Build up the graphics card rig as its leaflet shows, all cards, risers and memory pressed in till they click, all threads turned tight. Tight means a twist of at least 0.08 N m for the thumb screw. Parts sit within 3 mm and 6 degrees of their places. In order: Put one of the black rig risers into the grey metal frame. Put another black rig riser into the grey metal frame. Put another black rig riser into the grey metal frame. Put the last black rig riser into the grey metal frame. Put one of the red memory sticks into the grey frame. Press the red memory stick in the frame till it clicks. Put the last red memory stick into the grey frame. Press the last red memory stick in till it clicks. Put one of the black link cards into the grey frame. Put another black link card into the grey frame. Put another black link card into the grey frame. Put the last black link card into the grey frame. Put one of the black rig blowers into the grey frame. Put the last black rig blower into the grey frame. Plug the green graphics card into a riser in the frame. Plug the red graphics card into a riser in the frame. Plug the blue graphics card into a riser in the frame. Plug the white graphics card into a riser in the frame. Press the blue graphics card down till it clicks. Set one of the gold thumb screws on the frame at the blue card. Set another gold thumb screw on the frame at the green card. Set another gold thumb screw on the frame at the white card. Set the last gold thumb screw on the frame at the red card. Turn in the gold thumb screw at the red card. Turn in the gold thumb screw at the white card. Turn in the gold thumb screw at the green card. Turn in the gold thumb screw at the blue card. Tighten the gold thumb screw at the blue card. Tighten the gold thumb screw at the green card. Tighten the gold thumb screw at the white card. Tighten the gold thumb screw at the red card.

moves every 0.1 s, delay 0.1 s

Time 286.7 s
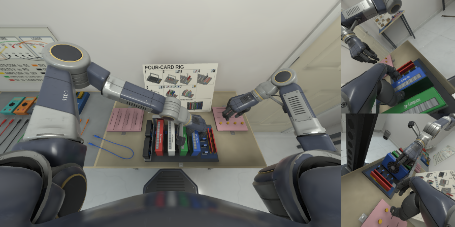C557 R576623326500600500401500483038t515520625i524573626m506573625r490540566l479539560e614592263 L528631305502600501400502495028t514474624i525431625m507430625r490457556l480463558e431548319 E500557

L494512499
L494513500
L493513500
hold
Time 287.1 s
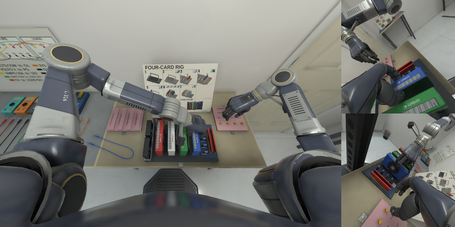C557 R576624326500600500401500483038t515520625i524573626m506573625r490540566l479539560e614593263 L528631305503600501400503495028t514473624i525431625m507430625r490457556l480463558e431548320 E500557

hold
L495507500
L497501500
L498501500
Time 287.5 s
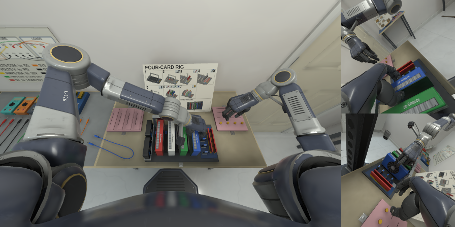C557 R576624326500600500401500483038t515520625i524573626m506573625r490540566l479539560e614593263 L528631305503600501400503495028t514473624i525431625m507430625r490457556l480463558e431548320 E500557

L498501499
Le502498500
hold
hold
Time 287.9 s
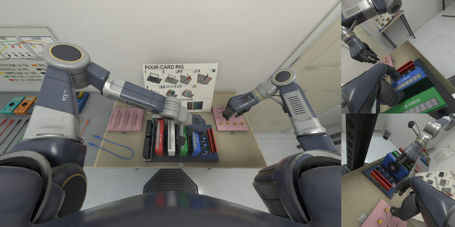C557 R576623326500600500401500483038t515520625i524573626m506573625r490540566l479539560e614592263 L528630305502600501400502495028t514474624i525431625m507430625r490457556l480463558e431547319 E500557

L497503499
L496505499
L495507499
L495510499
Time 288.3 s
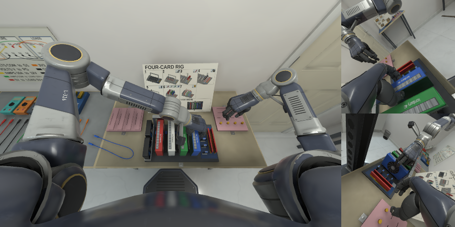C557 R576623326500600500401500483038t515520625i524573626m506573625r490540566l479539560e614592263 L528631305502600501400503495028t514473624i525431625m507430625r490457556l480463558e431547319 E500557

L494511499
L493513500
L493514500
L493515500
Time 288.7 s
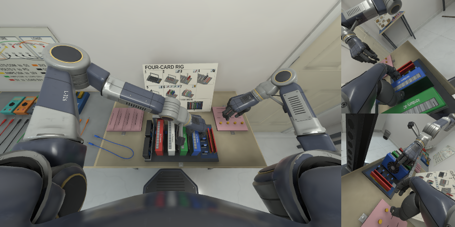C557 R576623326500600500401500483038t515520625i524573626m506573625r490540566l479539560e614592263 L528631305503600501400503495028t514473624i525431625m507430625r490457556l480463558e431548320 E500557

hold
hold
L493511500
L494507500
L496504500e504498500
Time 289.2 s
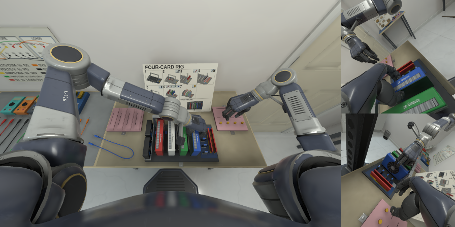C557 R576623326500600500401500483038t515520625i524573626m506573625r490540566l479539560e614592263 L528631305503600501400503495028t513473624i525430625m507429625r490457556l480463558e431548320 E500557

L498501499e505496500
L498500499e504498500
Le500500501
hold
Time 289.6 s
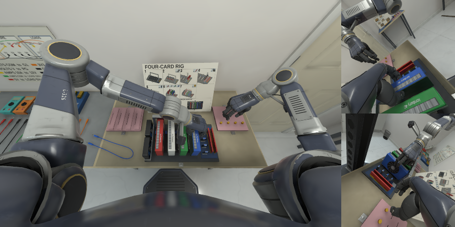C557 R576623326500600500401500483038t515520625i524573626m506573625r490540566l479539560e614592263 L528630305502600500400502495028t514473624i525431625m507430625r490457556l480463558e431546319 E500557

hold
L498502499t504469488i498517495m499517494l500501501
Lt501489498i499506499m500506499
Lt500501500i500499500m500499500l500499500
Lt500502500i500498500m500498500l500499499
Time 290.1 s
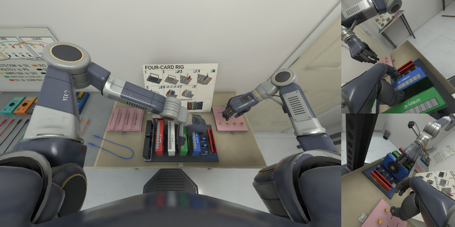C557 R576624326500600500401500483038t515520625i524573626m506573625r490540566l479539560e614593263 L528631305502600501400502495029t514474624i525431625m508430625r490457556l480464558e431547319 E500557

Lt500502500i500496500m500497500
Lt500504500i500496500m500496500l501500500
Lt500506500i499495500m499495500r500502503l500499501
Lt501504500i499497500r500501503
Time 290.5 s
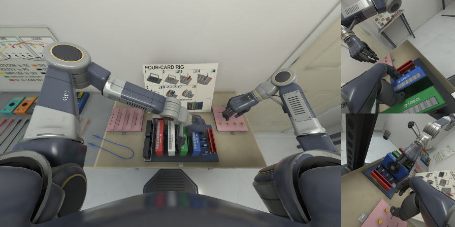C557 R576624326500600500401500483038t515520625i524573626m506573625r490540566l479539560e614593262 L528631305501600501400501495035t514476624i525427626m508426626r490457556l479463558e431547319 E500557

Li499500500m498498500r500502506l500498501
Li499503500m499503500r500501503l500499501
L499499498t502503501m500504500
L500498498r500500502
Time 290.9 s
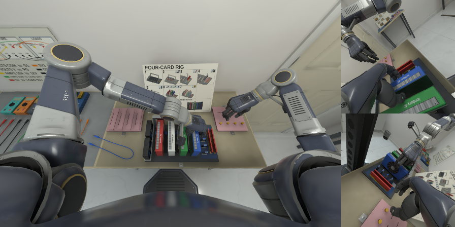C557 R576624326500600500401500483038t515520625i524573626m506573625r490540566l479539560e614592262 L528631305501600501400501495040t514479624i524425626m506422626r490459561l479461559e431547319 E500557

hold
L499499499r500500502
Lr500500502
Lr500500502
hold
